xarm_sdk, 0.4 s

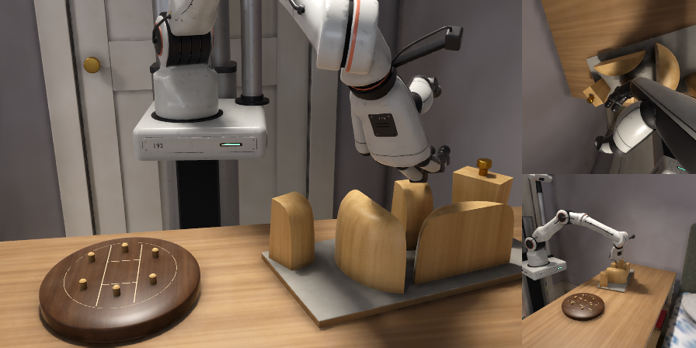R 524 442 217, -81 58 -11, 18 7 -98, 75, tips 21 19 176, 33 115 178, 9 115 178, -14 57 94, -30 55 84. Camera 1398 149 449, -94 2 -34, 2 100 -1
arm.set_servo_cartesian([524.4, 441.9, 216.6, -96.4, -9.1, 55.5])
arm.set_gripper_position(466)
arm.move_thumb(21.1, 18.5, 176.4)
arm.move_index(33.5, 114.6, 178.1)
arm.move_middle(9.0, 114.6, 178.0)
arm.move_ring(-14.0, 57.0, 93.7)
arm.move_little(-30.4, 55.2, 84.4)

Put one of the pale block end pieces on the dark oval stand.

arm.set_servo_cartesian([527.8, 435.2, 218.6, -100.7, -22.7, 66.5])
arm.set_gripper_position(468)
arm.move_thumb(21.2, 18.3, 176.4)
arm.move_index(33.4, 114.8, 178.1)
arm.move_middle(8.9, 114.7, 178.0)
arm.move_ring(-14.0, 57.5, 93.4)
arm.move_little(-30.0, 55.2, 84.4)
